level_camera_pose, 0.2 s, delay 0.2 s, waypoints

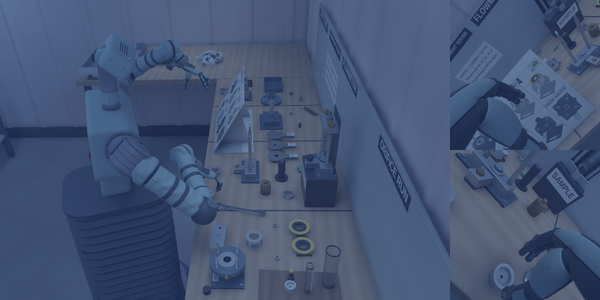R -108 1099 1338, 0 100 -1, 100 0 -4, 48, tips 13 9 105, 20 69 106, 5 70 105. L -168 841 1751, 0 100 0, -100 0 6, 81, tips 13 10 103, 18 -89 104, 3 -90 105. Base. Camera 1148, -2 56 83, 100 4 0
R473775584500600499600500496048t500500500i500500500m500500500 L458710688500600500400500506081t500500500i500500500m500500500 B500500500

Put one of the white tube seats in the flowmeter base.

R473776584500600499600500495048 L458710688500600499400500505081 B500499500
